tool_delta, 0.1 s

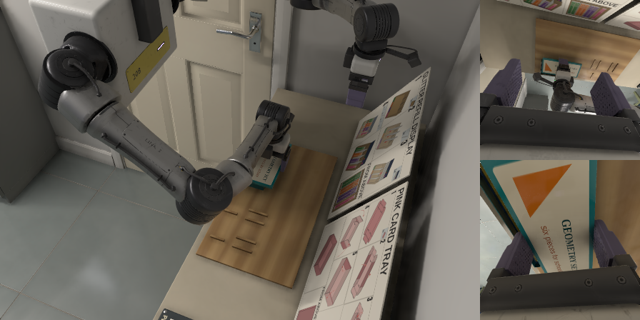R 78 992 880, -1 100 1, 92 2 -38, 80. L 279 698 846, 0 100 0, -37 0 -93, 94. Base. Camera 1048, 0 75 66, 100 1 0

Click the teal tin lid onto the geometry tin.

R505484501503501500490 L500500500 B500500500
